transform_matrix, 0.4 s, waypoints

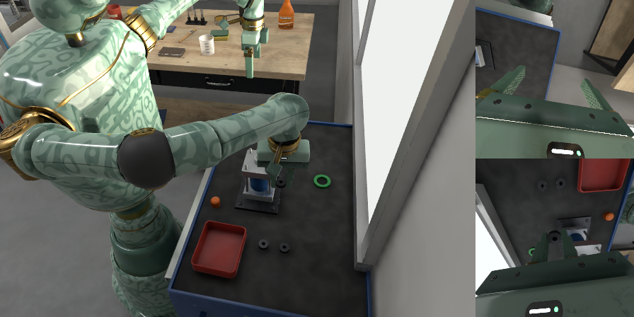R 523 -86 158, -1 0 -100, -99 -13 1, 25. L 376 333 222, 0 0 -100, 0 100 0, 110. Base. Camera 575 -636 795, -19 68 -71, 97 22 -5
right matrix: 0.134 -0.991 -0.009 0.523 -0.991 -0.134 0.003 -0.086 -0.004 0.008 -1.000 0.158; gripper: 0.025
left matrix: -1.000 0.000 0.000 0.376 0.000 1.000 0.000 0.333 0.000 0.000 -1.000 0.222; gripper: 0.110
base: 0.000 0.000 0.000

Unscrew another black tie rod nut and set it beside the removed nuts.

right matrix: -0.517 -0.856 -0.004 0.549 -0.856 0.517 0.001 -0.117 0.001 0.004 -1.000 0.058; gripper: 0.014
left matrix: -1.000 0.000 -0.001 0.376 0.000 1.000 0.000 0.333 0.001 0.000 -1.000 0.222
